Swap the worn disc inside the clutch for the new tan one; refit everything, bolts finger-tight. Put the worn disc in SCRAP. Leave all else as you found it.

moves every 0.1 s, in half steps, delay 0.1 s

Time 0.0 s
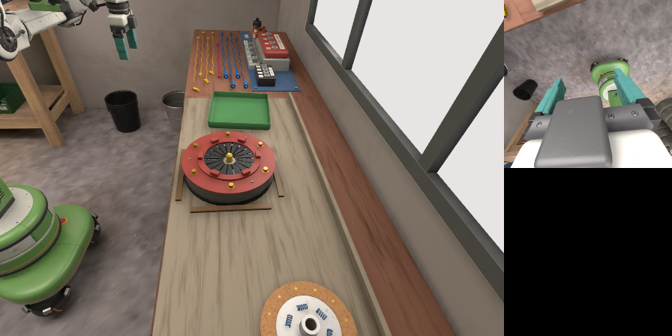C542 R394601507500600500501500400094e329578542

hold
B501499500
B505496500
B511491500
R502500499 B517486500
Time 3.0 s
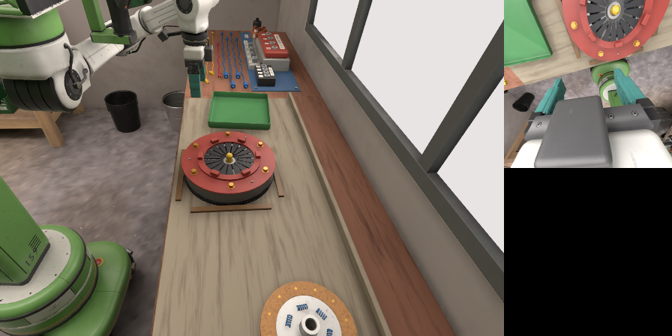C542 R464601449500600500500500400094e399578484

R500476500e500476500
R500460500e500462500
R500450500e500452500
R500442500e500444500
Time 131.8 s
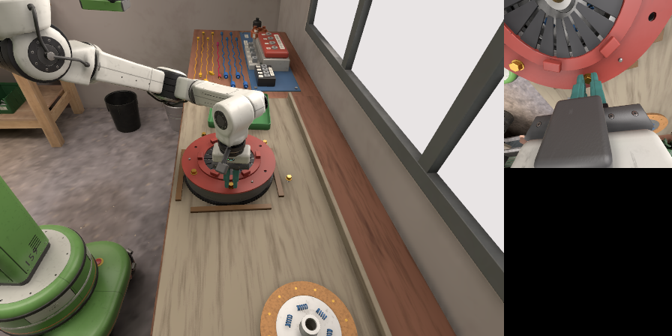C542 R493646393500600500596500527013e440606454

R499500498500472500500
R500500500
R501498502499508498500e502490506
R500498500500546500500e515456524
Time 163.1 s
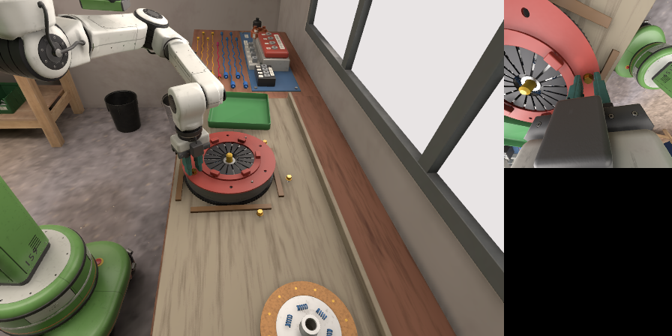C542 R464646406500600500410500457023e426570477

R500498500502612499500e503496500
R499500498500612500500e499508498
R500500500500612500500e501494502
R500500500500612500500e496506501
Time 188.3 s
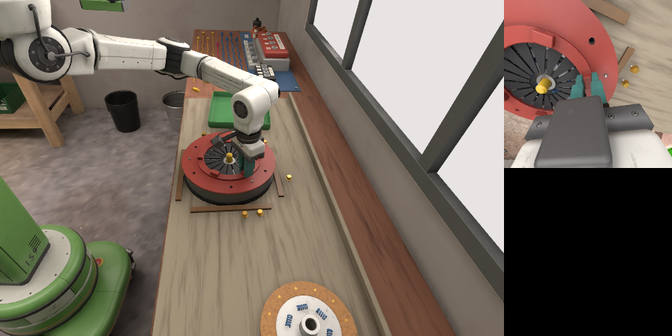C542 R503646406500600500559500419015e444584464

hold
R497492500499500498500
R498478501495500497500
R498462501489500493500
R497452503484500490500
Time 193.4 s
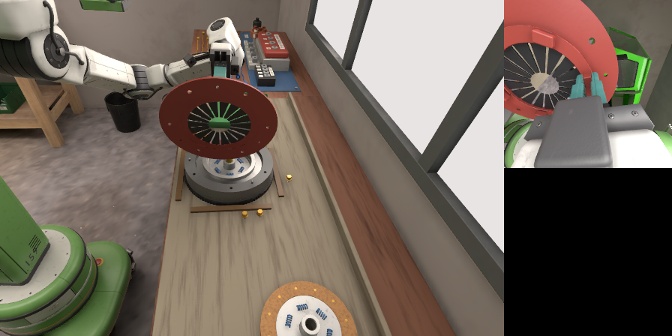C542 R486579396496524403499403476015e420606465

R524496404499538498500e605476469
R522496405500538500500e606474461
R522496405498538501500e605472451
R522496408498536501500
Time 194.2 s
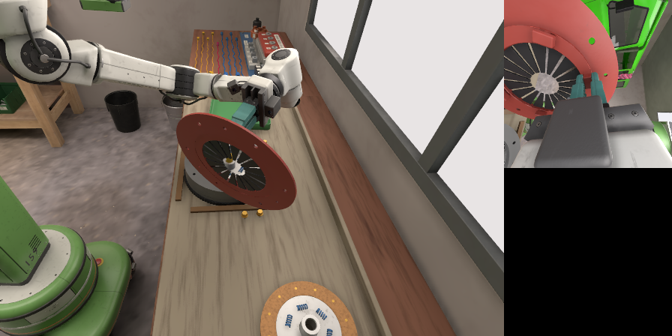C542 R494582361449524417487403479015e456598446

R502556499e486522496
R500556503
R498554501
R498550501
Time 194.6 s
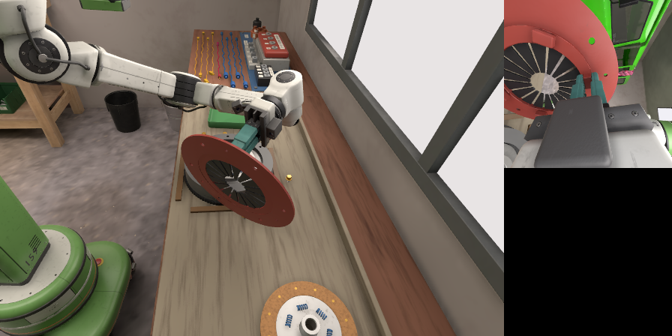C542 R495596360449524417487403480015e453603444

R498538501500502500500
R498526501
R497516497503500500500
R495512491504498499500
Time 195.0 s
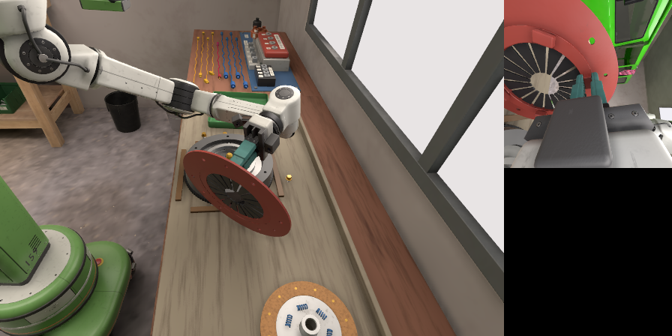C542 R495603360448525418487403479015e451606443

R483510477512500493500
R473510462518500487500e506486508
R470516452522500486500e511482507
R469520450524500485500e515480503
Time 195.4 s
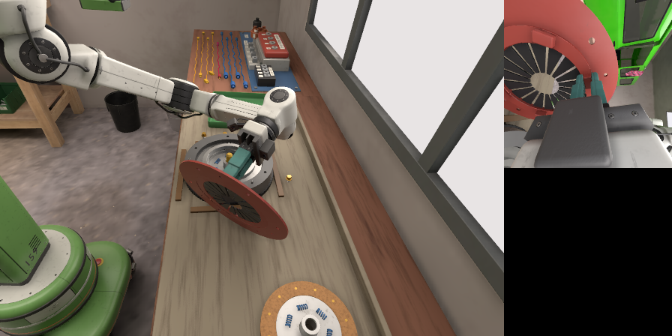C542 R491606354451536421481407469015e452604444

R467524449526502484500e519480497
R469526450526500484500e522478495
R470532452524500485500e526476491
R471534454524500485500e528476487
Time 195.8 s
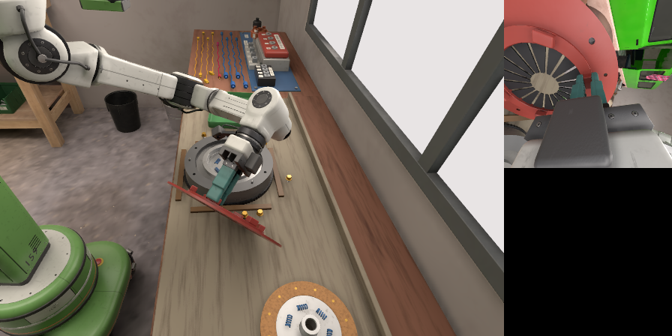C542 R485612344457556430471417452015e457599444

R471538456524500485500
R472540458524500485500
R475542461525502487500
R476542462525502487500
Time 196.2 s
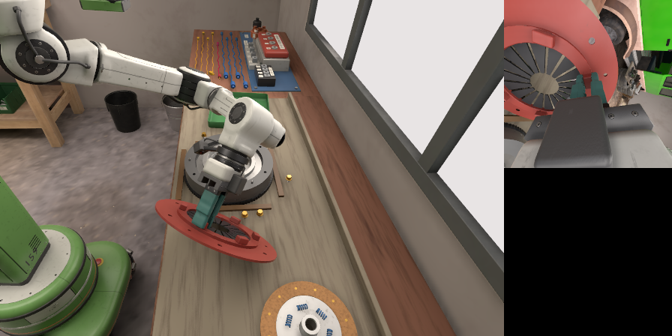C542 R479621335464574442462432437015e463594439

R478544464524500485500
R477546467524500485500
R480548470524500485500e537474451
R481548471524502485500e537474445
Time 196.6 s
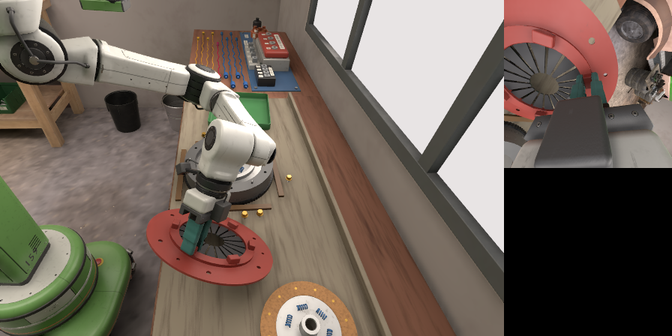C542 R474631327474587459455451426015e471588430

R484550474524502485500e534480440
R485552476524502485500e530486436
R486556480524500485500e527486433
R489556483523500483500
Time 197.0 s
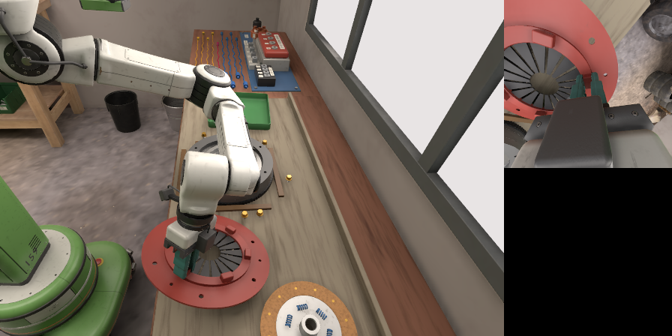C542 R471645322485597478450474417015e478585417

R491552486521502485500
R494546490519502489500
R494538492516502491500
R496530495512502493500
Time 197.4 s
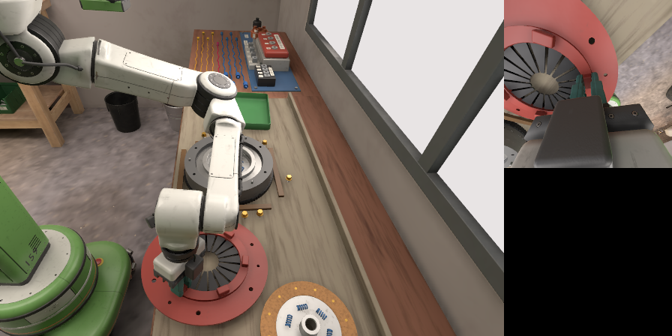C542 R469656319495600494448492415015e481585404

R497520497508502494500
R499514498505500496500
R499510498503500497500
R497508500503502500500
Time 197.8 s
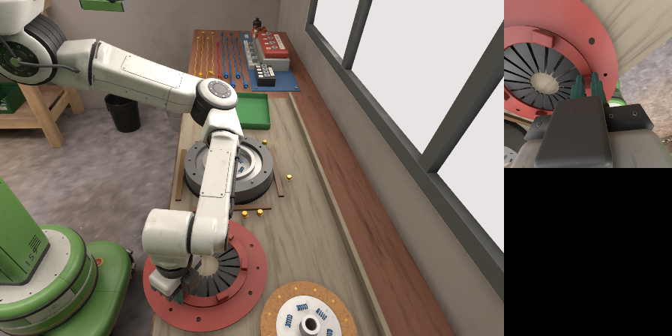C542 R469660319500600500448500415015e481586399

R497504500
hold
hold
R500496500498500501500
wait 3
R500500500500500500511
hold
hold
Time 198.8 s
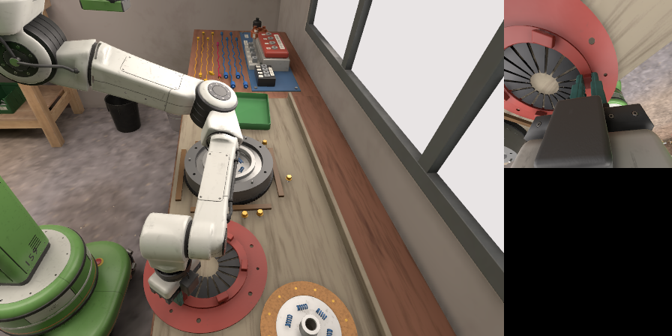C542 R469661319500600500448500415015e481586399

hold
hold
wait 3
R497490500501502502500
R497478500
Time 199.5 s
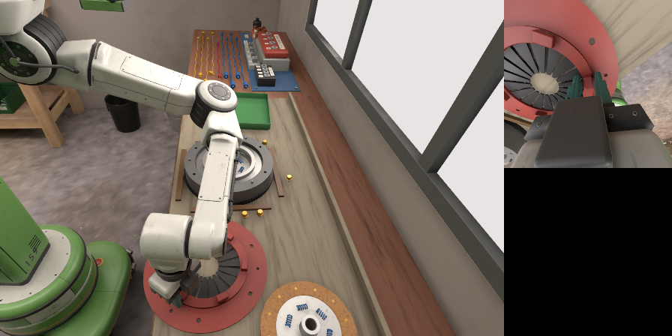C542 R469660319499600500448500415026e481586399

R499456498
R500438500
R501428507e512458508
R504430517500498500500
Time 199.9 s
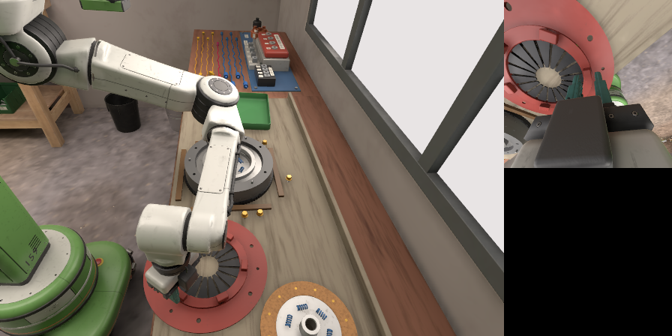C542 R469651319499600500447500415026e483580400

R511442541500494500500
R516456565500490500500
R519476588500486500500e485480591
R523492601500482500500
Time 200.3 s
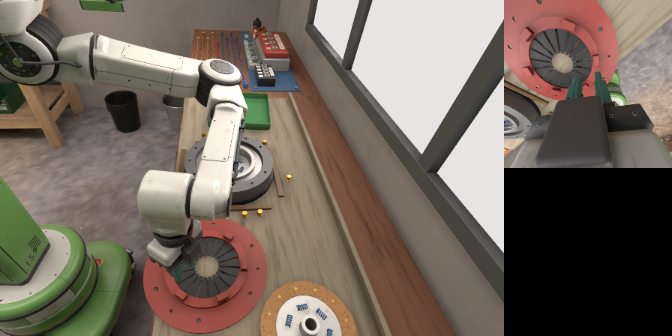C542 R471640329499600500452500412026e482574414

R525500607500478500500
R525500607501478502500
R525500607503478500500e453490600
R526500606502478499500e448484596
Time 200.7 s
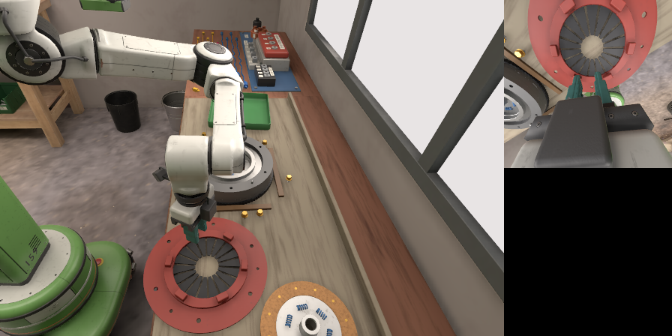C542 R477639351499600500466500406026e473573436

R525500607500478500500e441482594
R525498607500478500500
R525498607500478500500
R525500607500478500500
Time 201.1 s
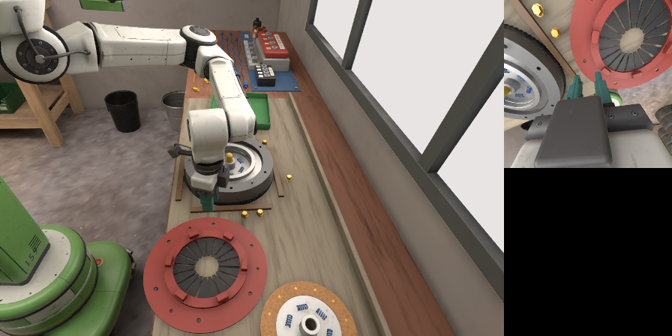C542 R482639374499600500481500402026e460570455

R525500607500478500500
R525500604502480499500e434486555
R523506596502482499500e442488543
R520516580500488500500e452496533
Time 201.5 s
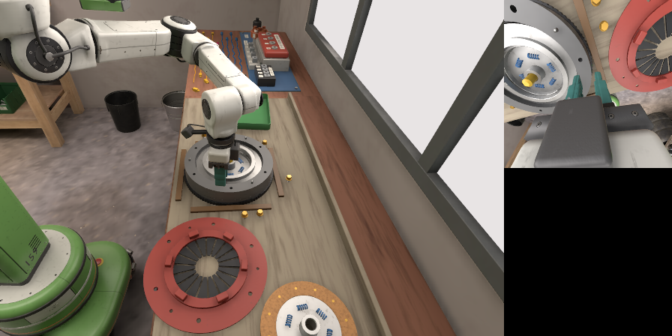C542 R488640398500600500498500400026e445569468

R512524548500494500500
R504526520
R501516504
hold
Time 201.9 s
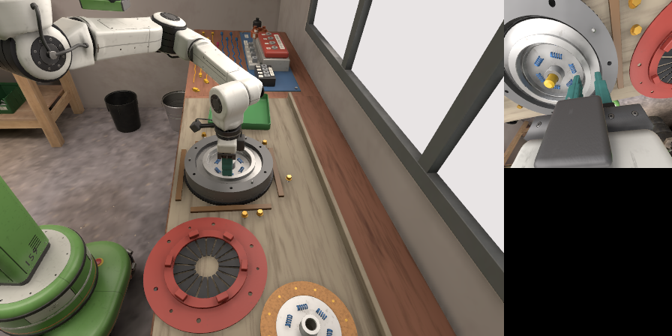C542 R489644405500600500500500400026e441570470

hold
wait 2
R500508500
R500516500
R498526501
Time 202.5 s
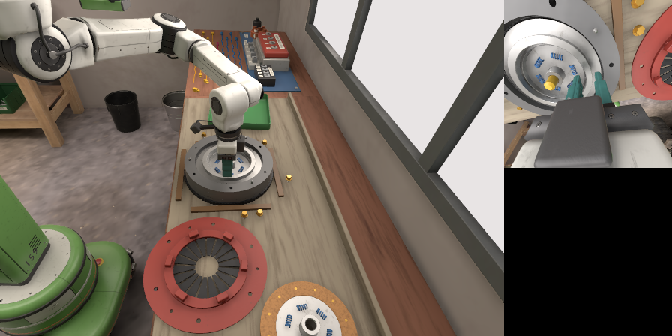C542 R489646405500600500500500400026e441571470

R498530501500498500500
R500528500
R500522500
R500514500
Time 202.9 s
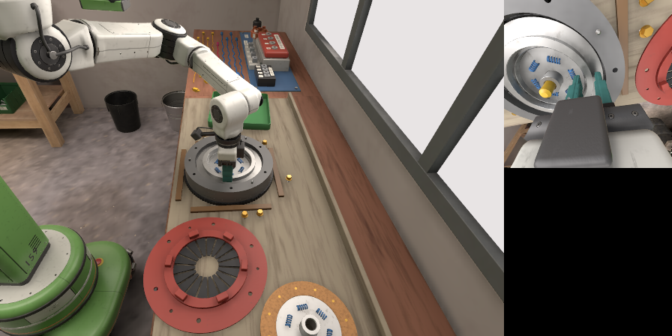C542 R489652405500600500501500400026e441575469

R500510500
hold
hold
R500502500500500500474
hold
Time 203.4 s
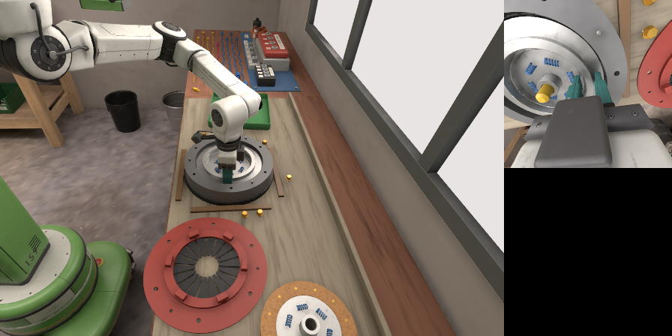C542 R489653405500600500501500400026e440576469

hold
hold
hold
hold
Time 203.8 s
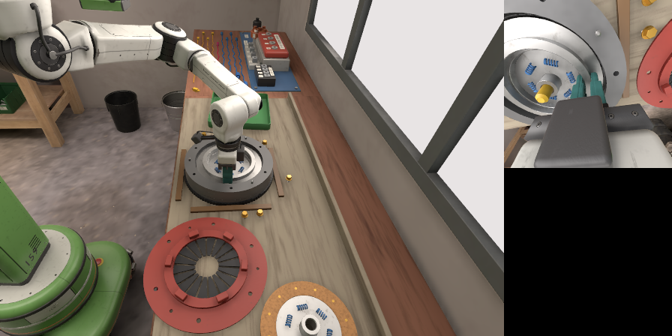C542 R489653405500600500501500400013e441576469

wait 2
R498498501
R498490501
R500482503496498501500
R500470503487498500500
R500456506479500500500e462488524
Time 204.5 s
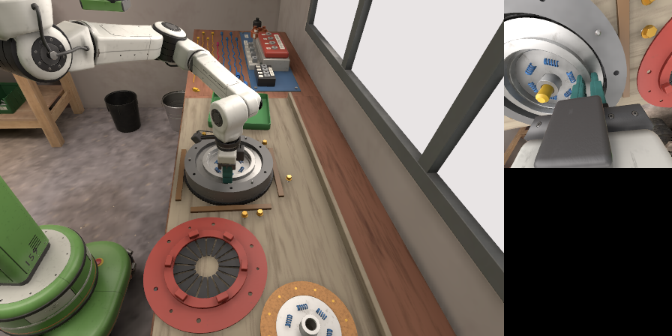C542 R489652405500600497501497400013e438576470

R501440507473500499500
R501432504467498499500
R500430497465498498500
R501432492463498500500
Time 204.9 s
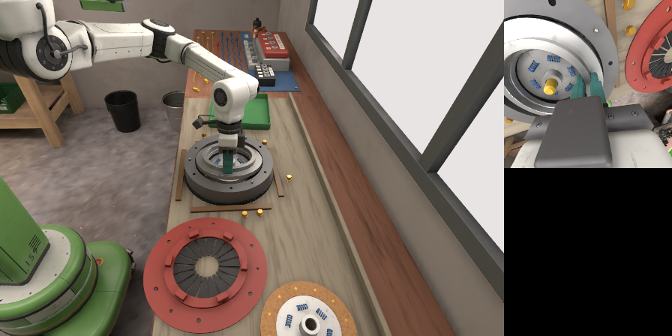C542 R489642406500597476501476403013e427577476

R500432494463498500500
R501436510465500498500
R498440525466500500500
R498444538464500501500e454522505
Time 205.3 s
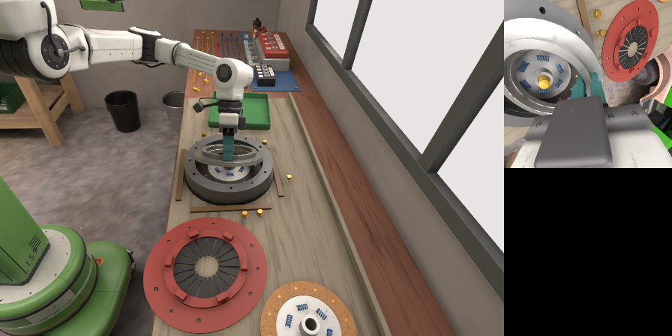C542 R490630406500586449500449414013e417584477

R499446543463498500500e459524501
R499450545463498500500e466526497
R499452548464498501500e472526495
R498456551463498500500e478526492
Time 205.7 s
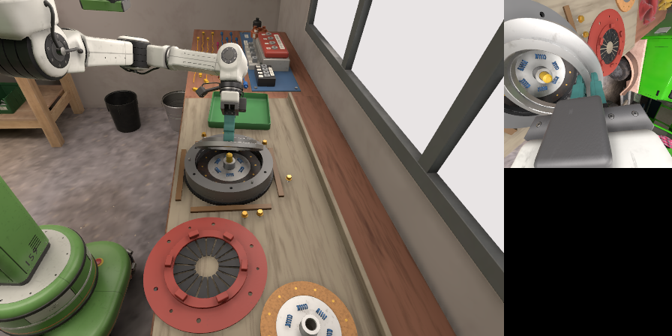C542 R489619416500566425500425434013e409591476

R500460552463498500500e485524492
R498464554463500500500e492522491
R500466555463500500500e499520490
R498466551466500500500e504514492
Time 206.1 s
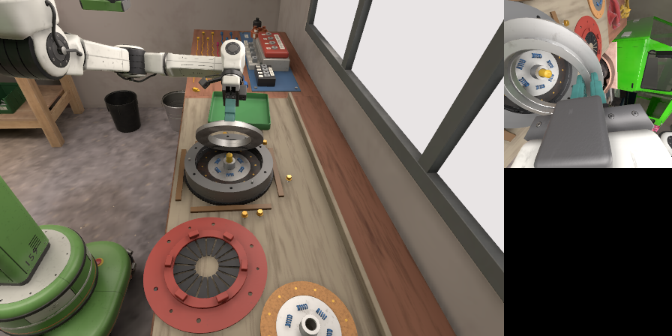C542 R489613427500544410500410456013e407596474

R500462544472498500500e506508495
R501446526483498501500e505492503
R499434508e503478510
R498424501e503472513
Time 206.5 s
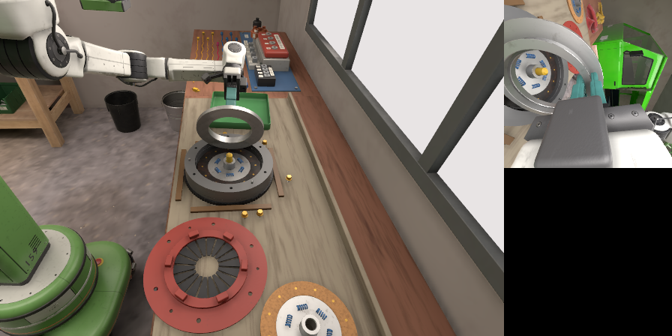C542 R490607433501532405501405468013e408596474

R498430501e503472513
R498444501e503478510
R498460501e502486506
R498474501e503492503
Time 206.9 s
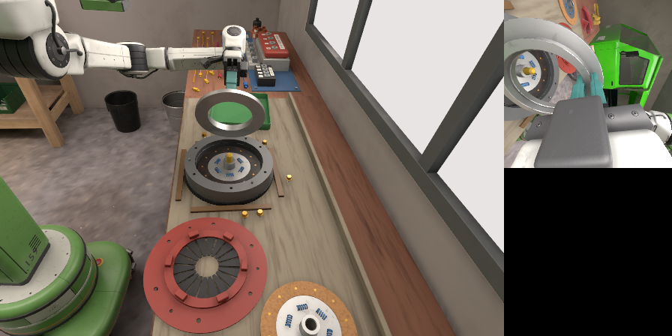C542 R489595433501532405501405468013e408592476

Re501496502
hold
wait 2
R498490501497500500500
hold
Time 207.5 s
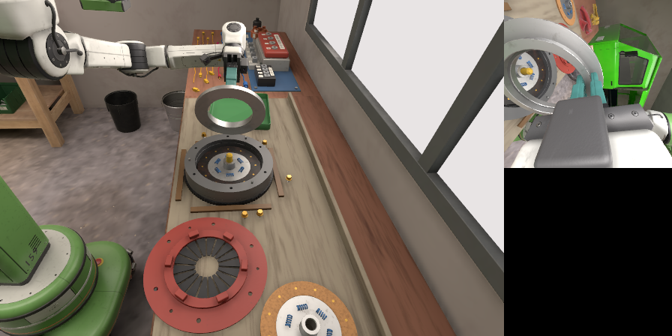C542 R489594433501532405501405468013e408592476

hold
R505488493
R513488484499496498500
R528490468499492498500e509500498
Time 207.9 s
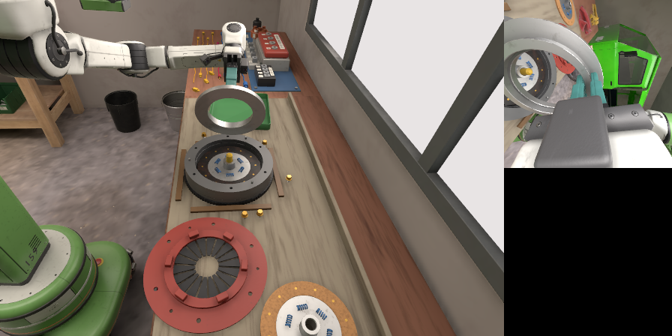C542 R491594432502531405501405469013e409592475

R542492457497488500500e513506494
R558490441497482500500e524510491
R567490431498478501500e527514488
R572490424500474500500e528512487
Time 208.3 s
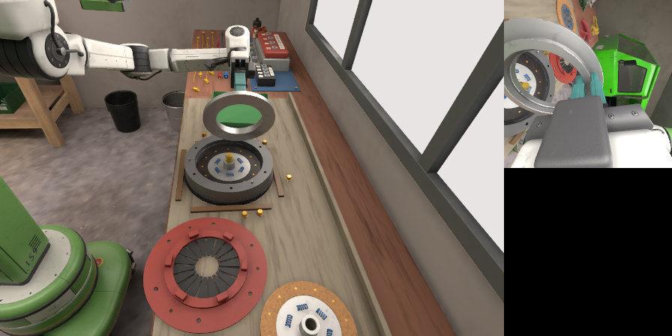C542 R500594422512531406504405469013e413594473

R573490425500472500500e531510487
R574488427499472498500e534506487
R572490427497474500500e541504486
R572490427498476501500e545498485
